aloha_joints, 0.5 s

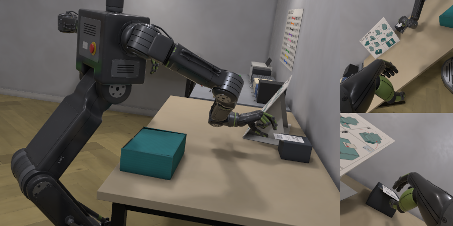R joints 66 30 -111 79 -14 -99 125, 612 -293 852, 63 -52 -58, 44 -37 82, 29, tips 15 25 125, 24 69 126, 6 69 125, -10 40 66, -22 39 60. L joints 104 97 -101 133 97 -57 -12, 334 299 987, 0 1 -100, -70 71 0, 57, tips 15 -11 124, 21 -83 125, 4 -83 125, -12 -83 122, -28 -85 109. Torso joints 419. Base. Camera -580 -1363 1293, 53 81 -26, 85 -52 11
[1.814, 1.698, -1.770, 2.320, 1.690, -0.990, -0.202, 0.59, 0.015, -0.011, 0.124, 0.021, -0.083, 0.125, 0.004, -0.083, 0.125, -0.012, -0.083, 0.122, -0.028, -0.085, 0.109, 1.149, 0.517, -1.940, 1.387, -0.246, -1.725, 2.190, 0.31, 0.015, 0.025, 0.125, 0.024, 0.069, 0.126, 0.006, 0.069, 0.125, -0.010, 0.040, 0.066, -0.022, 0.039, 0.060, 0.419, 0.000, 0.000, 0.000]

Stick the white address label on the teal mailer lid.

[1.813, 1.700, -1.770, 2.321, 1.689, -0.989, -0.203, 0.59, 0.015, -0.011, 0.125, 0.021, -0.083, 0.125, 0.004, -0.083, 0.125, -0.012, -0.083, 0.122, -0.028, -0.085, 0.109, 1.140, 0.507, -1.927, 1.258, -0.251, -1.606, 2.214, 0.30, 0.015, 0.025, 0.125, 0.024, 0.069, 0.125, 0.006, 0.069, 0.125, -0.010, 0.040, 0.066, -0.021, 0.039, 0.060, 0.419, 0.000, 0.000, 0.000]
